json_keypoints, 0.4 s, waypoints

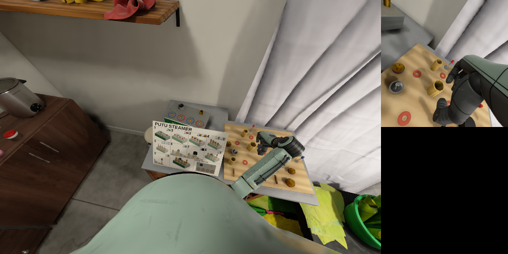R 453 -424 909, 0 1 -100, 96 -27 0, 26, tips 22 25 129, 22 88 130, 8 52 90, -13 48 80. Base. Camera 104 27 1608, 60 -6 -80, -7 -100 2
{"arm": {"points": [452.7, -425.2, 1028.6, 430.3, -417.4, 908.7, 475.0, -429.9, 908.6], "thumb": [21.8, 24.8, 128.9], "index": [22.1, 88.1, 130.5], "middle": [7.7, 52.5, 89.7], "ring": [-13.5, 48.3, 79.9]}, "base": [0.0, 0.0, 0.000]}

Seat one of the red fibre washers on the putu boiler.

{"arm": {"points": [460.9, -502.8, 990.9, 439.1, -496.3, 870.8, 483.7, -508.9, 871.0], "thumb": [21.8, 24.0, 128.7], "index": [21.7, 87.6, 130.5], "middle": [7.7, 51.7, 89.8], "ring": [-12.7, 48.3, 80.0]}}
